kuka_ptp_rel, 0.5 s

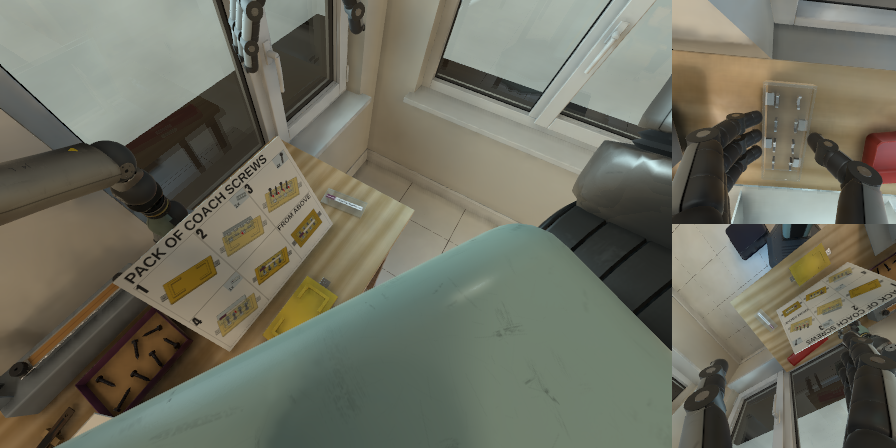R joints 157 23 -126 101 -78 57 65, 459 -152 533, 1 0 -100, 0 100 0, 126, tips 0 -75 145, 23 74 147, 0 74 147, -23 74 147. L joints 88 22 -124 72 -56 9 -97, 599 193 27, 0 0 -100, 50 -87 0, 51, tips 0 36 145, 23 -33 147, 0 -33 147, -23 -33 147. Torso joints 850. Camera 115 -29 709, 44 -22 -87, -44 -90 0

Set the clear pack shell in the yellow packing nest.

R: PTP_REL {A1 0.03, A2 0.04, A3 0.04, A4 0.08, A5 0.00, A6 -0.01, A7 0.06}
L: PTP_REL {A1 2.89, A2 1.55, A3 1.13, A4 3.38, A5 -2.41, A6 0.27, A7 1.41}
L: GRIP(34.0)
L: SET_thumb({thumb_x 0.0, thumb_y -11.3, thumb_z -2.8})
L: SET_index({index_x 0.0, index_y 4.1, index_z -0.9})
L: SET_middle({middle_x 0.0, middle_y 4.0, middle_z -0.9})
L: SET_ring({ring_x 0.0, ring_y 3.9, ring_z -0.9})
